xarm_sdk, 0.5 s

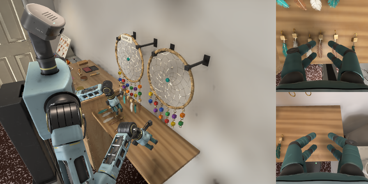R 437 -170 163, 63 12 -77, 19 -98 1, 29, tips 19 -22 131, 19 23 131, -19 22 131, -19 -22 131. L 381 221 108, 25 4 -97, 19 -98 1, 29, tips 19 23 131, 19 -23 131, -19 -23 131, -19 23 131. Base. Camera 115 -704 874, 35 76 -54, 91 -42 -1
right.set_servo_cartesian([437.4, -169.6, 162.9, 179.5, -39.8, 11.3])
right.set_gripper_position(219)
right.move_thumb(19.0, -22.2, 131.5)
right.move_index(18.6, 22.7, 130.6)
right.move_middle(-18.6, 22.0, 131.1)
right.move_ring(-18.6, -22.3, 131.1)
left.set_servo_cartesian([380.9, 221.3, 108.5, 179.4, -14.8, 11.0])
left.set_gripper_position(222)
left.move_thumb(18.6, 22.6, 130.9)
left.move_index(18.6, -22.8, 130.8)
left.move_middle(-18.6, -22.7, 130.8)
left.move_ring(-18.6, 22.8, 131.0)
base.move(0.0, 0.0, 0.0)

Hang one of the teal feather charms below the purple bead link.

right.set_servo_cartesian([434.7, -179.1, 162.2, 180.2, -40.1, 10.9])
right.set_gripper_position(222)
right.move_index(18.6, 22.8, 130.5)
right.move_middle(-18.6, 22.4, 131.2)
right.move_ring(-18.6, -22.0, 131.3)
left.set_servo_cartesian([378.3, 211.9, 111.7, 180.0, -15.0, 10.9])
left.set_gripper_position(223)
left.move_thumb(18.6, 23.3, 131.0)
left.move_middle(-18.6, -22.7, 130.9)
base.move(-39.8, -88.0, -9.4)
